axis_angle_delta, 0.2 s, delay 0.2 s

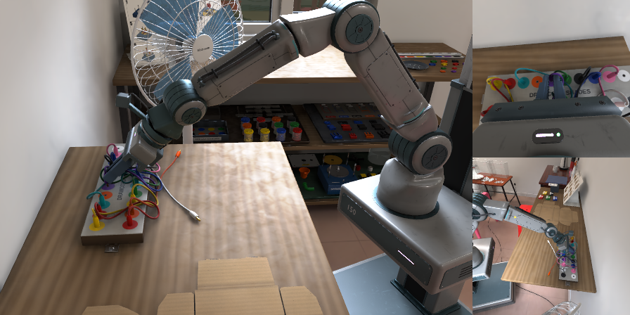R 763 -157 53, 66 -24 -71, -33 -94 1, 9. Camera 869 646 545, -38 -78 -50, -90 43 2

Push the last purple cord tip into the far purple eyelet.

position: 0.0 0.0 -0.7; rotation: 0.25 0.97 0.05 0.6; gripper: 0.0
